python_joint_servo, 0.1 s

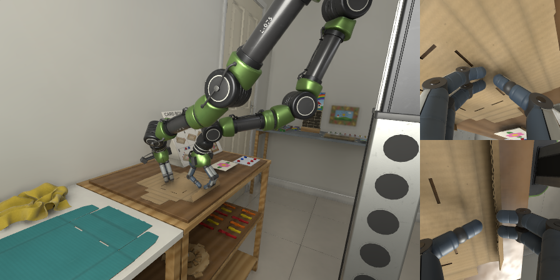R joints -41 13 66 -19 -58 -135, 436 71 810, -23 -1 -97, -97 -4 23, 18, tips 0 -18 130, 12 17 130, -12 17 131. L joints -4 28 38 52 -46 121, 609 82 809, -12 -27 -95, 79 -61 7, 9, tips 0 13 144, 12 -14 141, -12 -13 146. Torso joints 764. Base. Camera -34 796 1195, 52 -83 -22, -84 -54 6
right.servo_j([-0.708, 0.223, 1.144, -0.333, -1.017, -2.349])
right.gripper.move(0.018)
right.move_thumb(0.000, -0.018, 0.130)
right.move_index(0.012, 0.017, 0.130)
right.move_middle(-0.012, 0.017, 0.131)
left.servo_j([-0.070, 0.484, 0.663, 0.911, -0.804, 2.109])
left.gripper.move(0.009)
left.move_thumb(0.000, 0.013, 0.144)
left.move_index(0.012, -0.014, 0.141)
left.move_middle(-0.012, -0.013, 0.146)
torso.move(0.764)
base.move(0.000, 0.000, 0.000)

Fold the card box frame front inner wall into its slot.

right.servo_j([-0.752, 0.147, 1.250, -0.429, -0.990, -2.266])
right.gripper.move(0.030)
right.move_thumb(0.000, -0.021, 0.130)
right.move_index(0.012, 0.023, 0.130)
right.move_middle(-0.012, 0.023, 0.131)
left.servo_j([-0.068, 0.512, 0.579, 0.970, -0.785, 2.030])
left.gripper.move(0.018)
left.move_thumb(0.000, 0.018, 0.145)
left.move_index(0.012, -0.017, 0.149)
left.move_middle(-0.012, -0.015, 0.147)
torso.move(0.762)
